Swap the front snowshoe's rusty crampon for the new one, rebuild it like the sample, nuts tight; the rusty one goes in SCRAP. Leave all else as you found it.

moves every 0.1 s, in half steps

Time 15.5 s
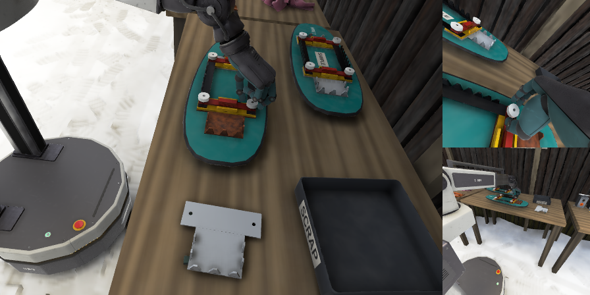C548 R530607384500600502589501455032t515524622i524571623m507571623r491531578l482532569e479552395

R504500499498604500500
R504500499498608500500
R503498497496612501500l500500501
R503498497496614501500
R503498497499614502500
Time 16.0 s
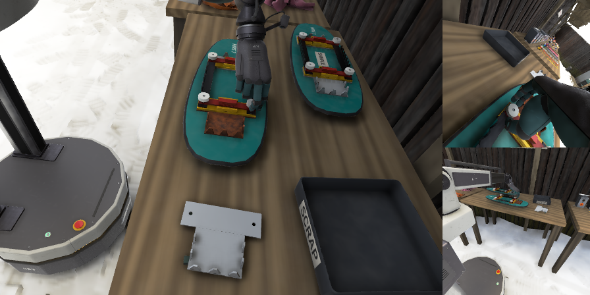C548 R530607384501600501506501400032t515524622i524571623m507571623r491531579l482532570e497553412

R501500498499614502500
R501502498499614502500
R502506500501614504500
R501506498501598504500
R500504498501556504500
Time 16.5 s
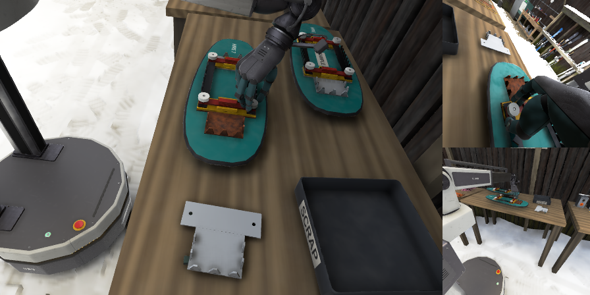C548 R530608383502600500424501435032t515524622i524571623m507571623r491531579l482532570e524554407

R500500498
hold
hold
Rt500502500i500497500m500497500
Rt500505500i500495500m500494500
Ri500495500
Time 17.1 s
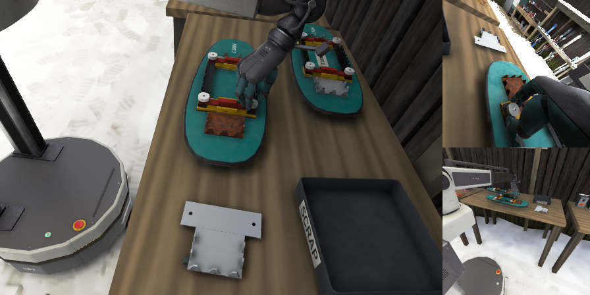C548 R530608383500600500419500441026t515527622i524567623m507567623r491531579l482532570e526554405

Rt500504500i500495500m500494500
Rt500504500i500497500m500499500
Rt500501500m500498499
Rt500506498i499496499m499496498r500499498l501500500
Rt501511496i499493498m499492497r501499496l501499497
R500502500500492500500t501514495i499491498m499491497l502499496
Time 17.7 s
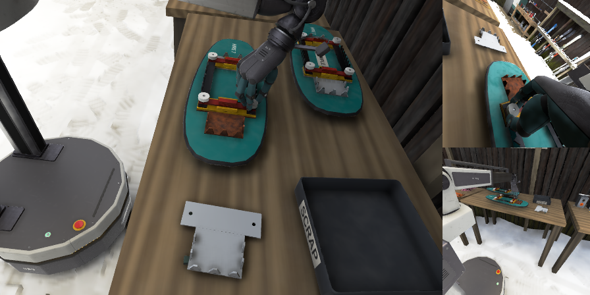C548 R530608383500600500419500441021t515529622i524566623m506565623r491531578l482532570e526554405

R500502498500470500500m500492497r500499496l502499496
R501500498500444500500r500499496l502500496
R501502498500416500500r500499496l501499496
R501502498500396498500r500499496l501499496
R500500500500390498500r500499496l500499496
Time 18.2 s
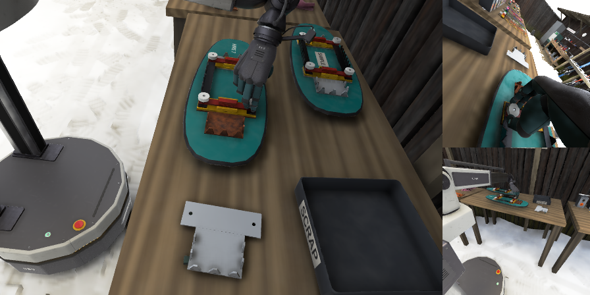C548 R530608383500600501469501405020t515529621i524564623m506564623r492529572l484530562e511554412

R500500502500390498500m500493498r500499496
R500502502500390498500r500499496
R500502502500388498500r500499496l500501499
R500502502500388500500
R500502502502390500500t502513496i498491498r500500496l500501499
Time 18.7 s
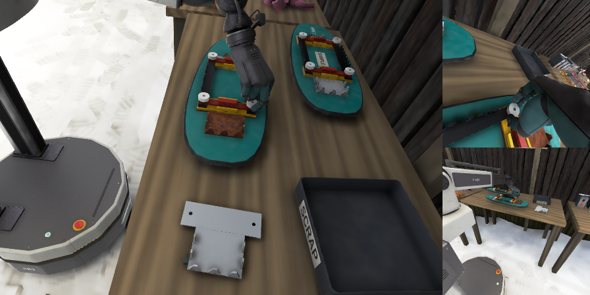C548 R530608384499600500568501427020t515530621i524565623m506564623r492528567l483530558e485553405

R500502502501394498500
R500502500501398498500
R500502500504400499500
R500502502504398501500
R500502502502394500500
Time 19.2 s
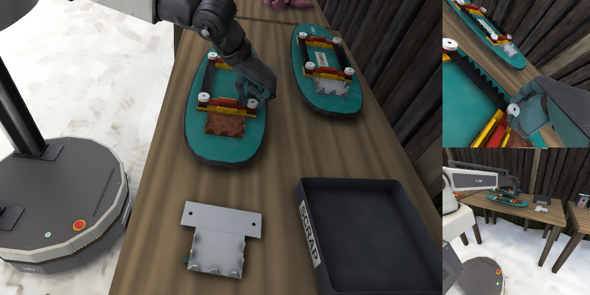C548 R530608383500600499599500516020t515530621i523565623m506564623r492528565l483531557e480553383

R500502502502390500500
R500500502502388501500
R500500500503388503500
R500502500503388503500
R500500500503386503500
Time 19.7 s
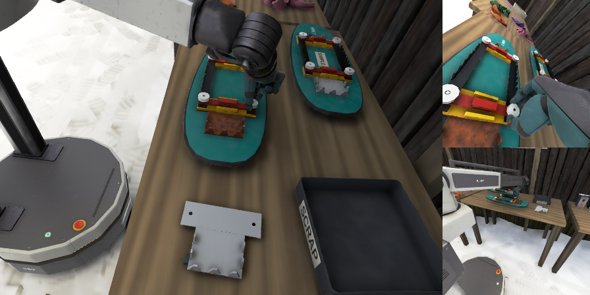C548 R530608383501600499535501594020t515529621i523564623m506563623r492528565l483531557e500554366

R500500498501386504500
R500500498500390502500
R500500500500428502500
R500500500501474504500
R500500500500496502500
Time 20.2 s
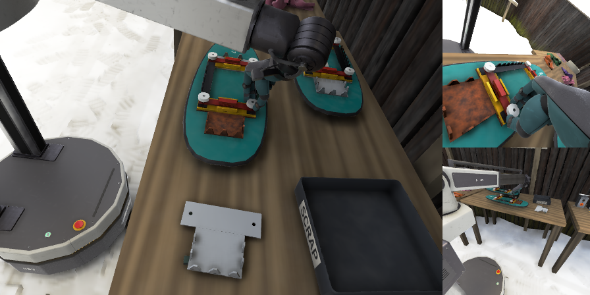C548 R530608383500600500461500592020t515529622i523564623m506563623r492528565l483531557e521554367

hold
Rt501512497i499494499m500495498
Rt501505499i500497500m500498500r500500499
Rt500499500i500500499m500501500r499500500
R500498498i500501500r499500500
R500496498500504500500m500501500r500500499
R500496500500518500500t500499500i500501500m500501500r501500500
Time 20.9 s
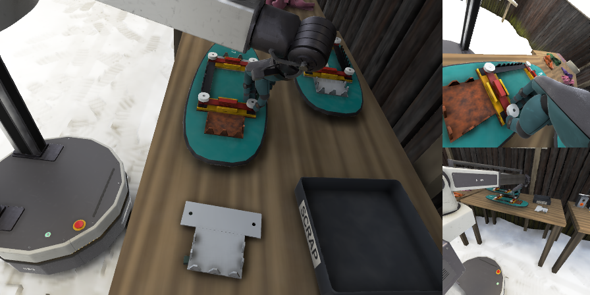C548 R530608383500600500462500592023t515527622i523566623m506565623r492528566l483531557e520554367

R500494500500536500500t500498500i500502500m500502500
R500496500500566500500t500496500i500504500m500504500
R500498500500594500500
R498500500501608498500t500498500i500503500m500504500r499500503l500500502
R500500502501612498500t500501500r499501505l499500505
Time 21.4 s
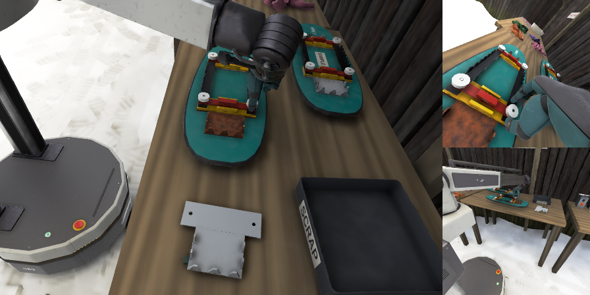C548 R530607384500600500530500595032t515523622i523570623m506570623r492528567l483531558e502553365

R500500500500614500500t500501500r499501506l499501509
R500500500500614498500i500501500r500501503l500501508
R500500500500614498500r500501503l500501503
R500500500500614498500r500501503l500501502
R502500500498608499500r500501503l500501502
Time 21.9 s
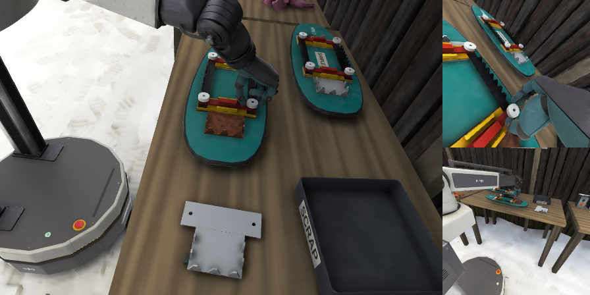C548 R530607383499600501598501518032t515524622i523571623m506571623r492530574l482532566e480553382

R502498501498604499500r500501503l500501503
R504498501498602499500r500501503l500500504
R504500501498602499500
R504500499498606500500
R503498497496610501500
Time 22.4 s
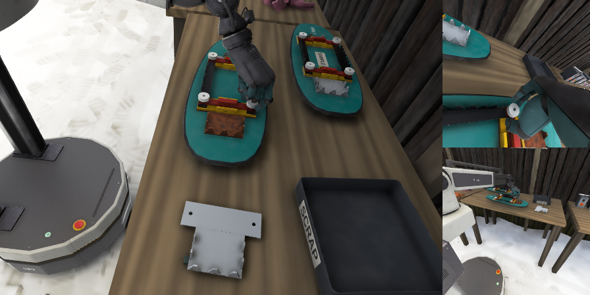C548 R530607384500600502570502428032t515524622i523571623m506571623r492531578l482532570e484552404

R503498497496612501500
R504498499498612500500
R502500500499614502500
R501500498499614504500
R501502498501612504500
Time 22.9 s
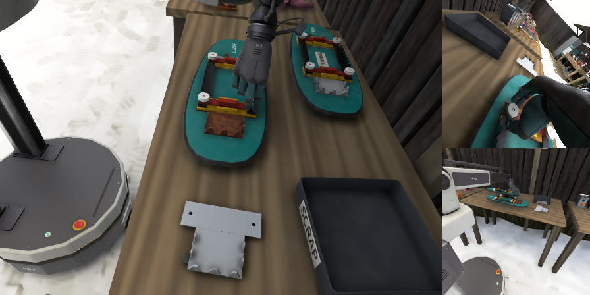C548 R530607383501600501470501405032t515524622i523571623m506571623r492531578l482532570e510553412

R501506498500612502500
R502506500499592504500
R502502500501548504500
hold
R500500498
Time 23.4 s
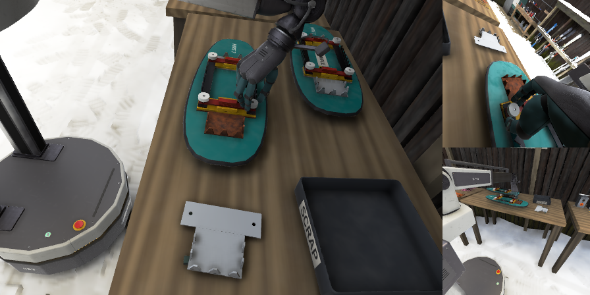C548 R530608383501600500419501441032t515524622i523571623m506571623r492531578l482532570e526554405

hold
hold
Rt500501500i500495500m500497500
Rt500505500i500492499m500494499
Ri500491499m500494499
Rt500505500m500494500
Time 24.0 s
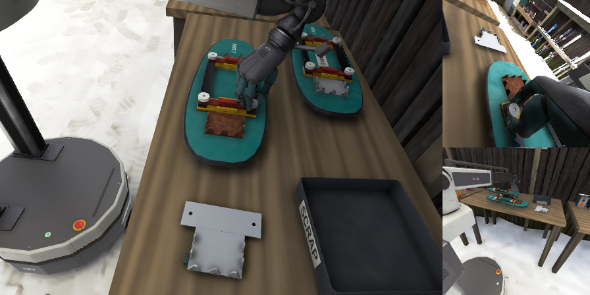C548 R530608383500600500419500441024t515528622i524565623m506567623r492531578l482532570e526554405

Rt500504500i500499500m501500500
Rt500502499i500498499m500499499
Rt501507498i499495499m500496498r500500497l501500499
Rt501512496i499492498m499492497r500499496l501499496
R500500500500498500500t501513496i498491498r500499496l502499496
R500500500500478500500t501513496m500492497r500499496l502499496
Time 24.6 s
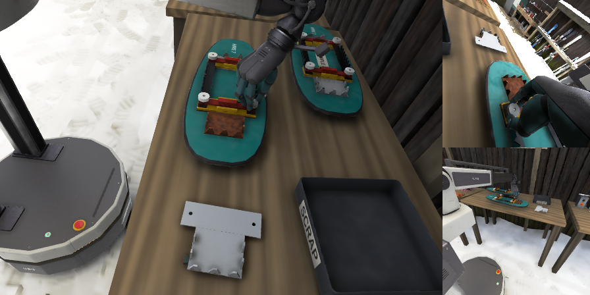C548 R530608383500600500421501439020t515530622i524564623m506565623r492530575l483531566e526554405

R500500500500452500500r500499496l502500496
R500500500500422500500r500499496l501499496
R502500500500400500500r500499496l501499496
R500500500498390499500r500499496l500499496
R500500500500388498500r500499496
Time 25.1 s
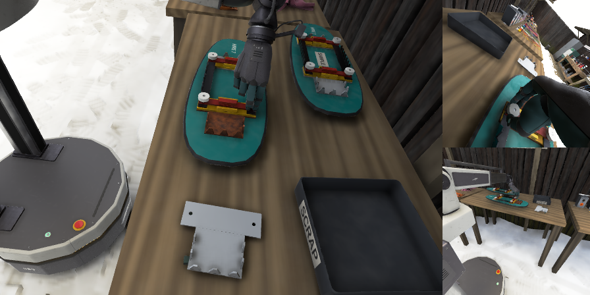C548 R530608383500600501482501402020t516530622i523564623m506565622r492529570l484530560e507554412

R500500500500386498500r500499496
R500500502500386498500r500499496l500501499
R499500502500388498500
R498502500500388498500
R500500500500390498500t500512496r500501498l500501499
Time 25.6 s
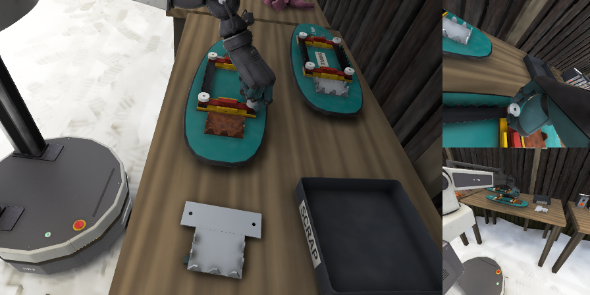C548 R530608384499600500578501437020t516531622i523564623m506566622r492528566l483530558e482553402

R500500500501396498500
R500500498501398498500
R500500498501398498500r499501498
R500500498502394500500
R500500498502390500500
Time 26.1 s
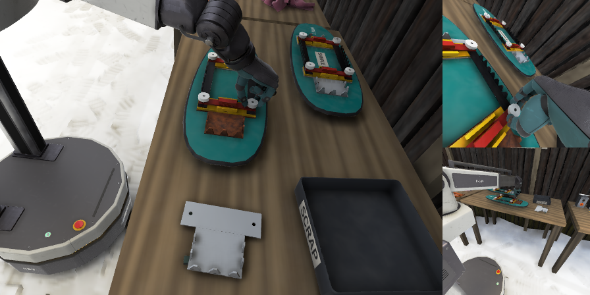C548 R530608384499600499592501539019t515530621i523563623m506566622r492529564l483531556e481553380

R500500498502388500500
R500500498502388500500
R501500498502386501500
R501500498502386501500
R501500498502388501500
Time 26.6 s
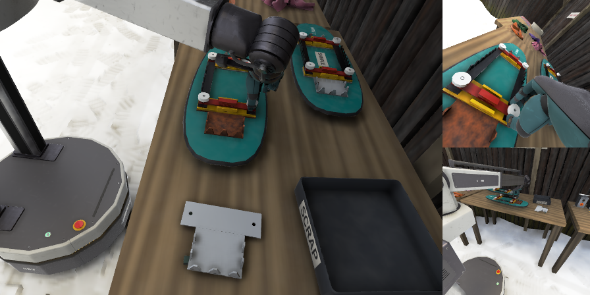C548 R530608383501600499510500599019t516530622i523563623m506565622r492529564l483531556e504554365

R501500498500388502500
R502498500500412502500
R502498500500458502500
Rt498513496i500494499
hold
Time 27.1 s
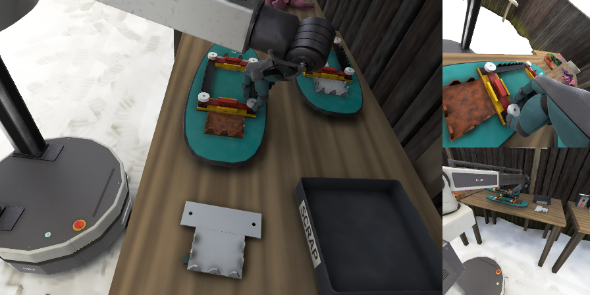C548 R530608383501600500461500592019t516530622i523563623m506565622r492529564l483531556e520554367

R500500500500500502500
Rt499507498i499497499m500497499
Rt501500500i499500500m500499500r500500499
R502498500t501500500i500501500m500501500r500500499
R502496500500502500500t500499500i500501500r499500500
R500494500500512500500i500501500m500501500r499500500
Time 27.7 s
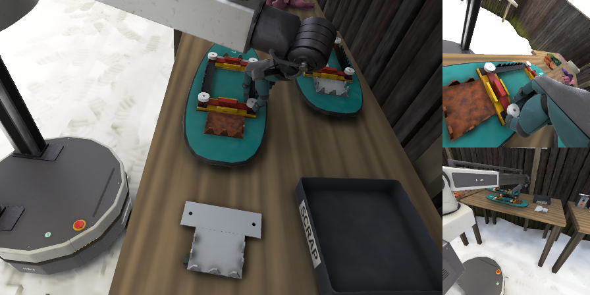C548 R530608383500600500461500592022t516528622i524564623m506566623r492529564l483531556e521554367

R500494500500530500500t500499500i500502500m500501500r500500501l500500501
R500496500500556500500t500496500i500504500m500504500
R500498500500586500500
R498498500500608498500t500498500i500503500m500502500l500500501
R498500500501614498500i500502500m500501500r500501505l500500506
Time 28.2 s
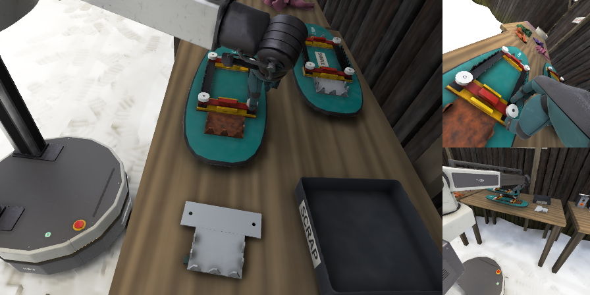C548 R530607383499600499513501599030t516524622i524568623m506570623r492529565l482531557e504553365

R500500500501614498500t499500500i500502500r500501506l500500509
R500500500500612498500l500500506
R500500500500614498500r500501503l500500506
R500500500500614498500r500501503l500500505
R502500500498610499500r499501503
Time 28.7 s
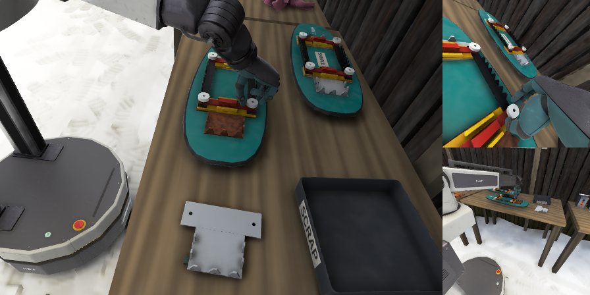C548 R530607384499600501597501524032t515524622i524571623m507571623r492531573l482531567e481552380

R502500501498606499500r499501503l500501502
R502500501498604499500r500501503l501501502
R502498500498602499500r500500502l501501502
R504498499498604500500
R504500499498608500500l500501501
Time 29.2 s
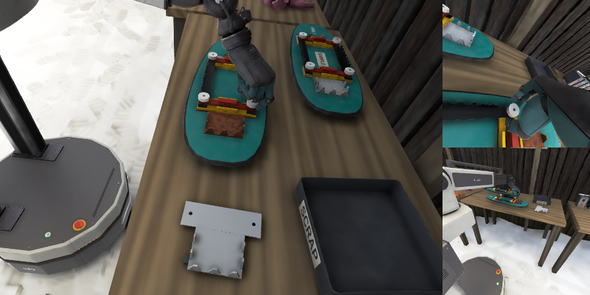C548 R530607384500600502574501433032t515524622i524571623m507571623r491531578l482532570e483552403

R503500497496612501500
R503498497496612501500
R501498498499614502500
R501500498500614502500
R501502498499612502500
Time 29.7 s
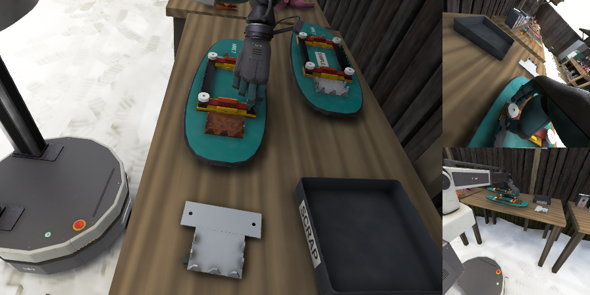C548 R530607383502600501476502403032t515524622i524571623m507571623r491531578l482532570e508553412

R501506498499614504500
R501506498501604504500
R501502498501560504500
R500500498501518504500
hold
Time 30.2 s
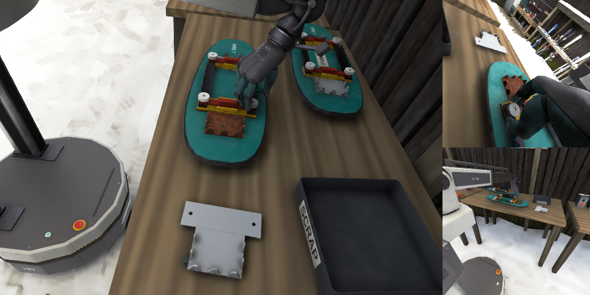C548 R530608383500600500419500441032t515524622i524571623m507571623r491531578l482532570e526554405

hold
R502500500500500500500t500502500i500498500m500498500
Rt500505500i500495500m500495500
Rt500505500i500495500
R500500498t500505500i500495500m500495500
Rt500505500i500495500m499500500
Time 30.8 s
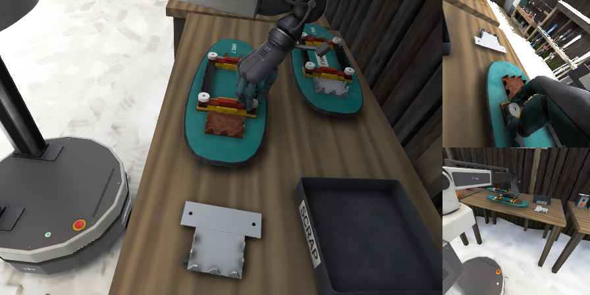C548 R530608383500600500419500441023t515528622i524566623m507566623r491531578l482532570e526554405

Rt500499500i500494499
Rt500505498i499497499m500497499
Rt501511496i499496499m500494498r500499496l501499497
R500500500500494500500t501510497m500495499l502499496
R500500498500474500500t501510497i499495499r500499496
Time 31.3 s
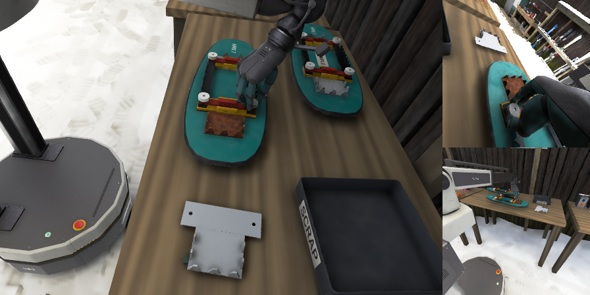C548 R530608383500600500420500440021t515529622i524565623m506565623r491531576l482531568e526554405

R500500498500448500500r500499496l502500496
R500502498500418498500r500499496l501500496
R500502500500398498500t500511497i499494499m500495498r500499496l501499496
R500500500500390500500t501513496r500499496l501499496
R500500500500388500500t501514496i499493499m500494498r500499496l501500496
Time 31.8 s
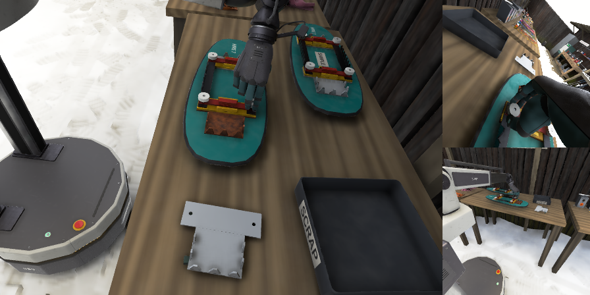C548 R530608383500600501487501401020t516529622i524564623m506565623r492529571l483530561e506554413

R500500500500388498500r500499496
R500502500500388498500t500514495r500499496l500500498
R500502500500388498500i499493498r500500496l500500498
R500500500501390498500
R500502500501394498500
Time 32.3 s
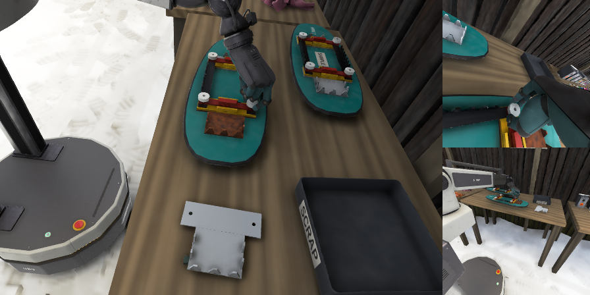C548 R530608384499600500574501433020t515530622i524565623m506565623r492528566l483531557e482553401

R500502498501396498500t501513496m500493497r500500497
R500500498502398500500
R500500498502398500500
R502500500504396499500
R502500500504392499500
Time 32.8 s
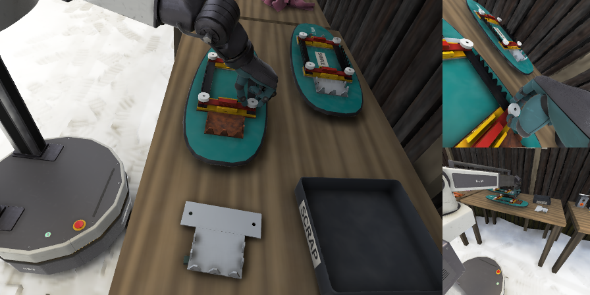C548 R530608383500600499597501524020t515530621i524564623m506565623r492528564l483531556e482553379

R502500500504388499500
R502500500502386501500
R502498500502386501500
R501498498502388501500
R501500498501388504500
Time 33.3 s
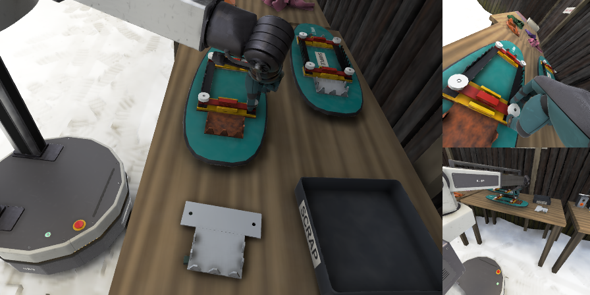C548 R530608383501600499527500596020t515529622i523564623m506565622r492528564l483531556e505554365

R502500500501390504500
R502498500503422503500
R502498500503466503500
R500498500500492502500t500513496i499494499m500494498
Rt499510497i500496499m500496499
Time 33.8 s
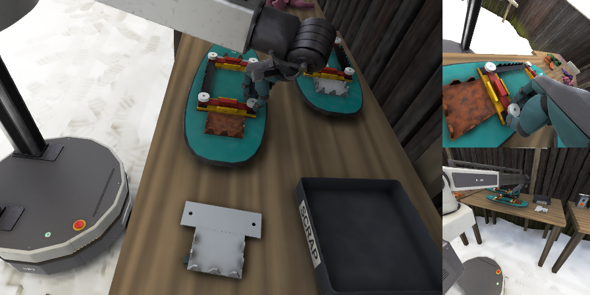C548 R530608383501600500460500592020t516529622i523564623m506565622r492528564l483531556e521554367

Rt499509498
Rt500504499i500498500m500498499r500500499
Rt501500500i499500500m500500499r500500501
R500498500500502500500t501500500i499501500r499500500
R500496500t501500500m500501500r500500499
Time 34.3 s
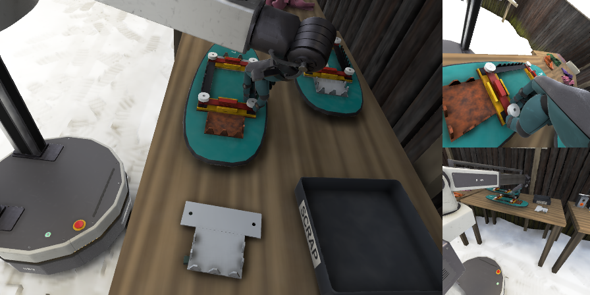C548 R530608383501600500461500592023t515528622i523565623m506566622r492528565l483531556e520554367

R500494500500516500500t500500499i500501499m500501500r500500499
R500494500500534500500t500498499i500502499m500502500
R500496500500562500500t500496499i500504499m500503500
R500498500500592500500t500497500i500504499r500500501
R498500500500608500500i500503499m500502500r500501506l500500505
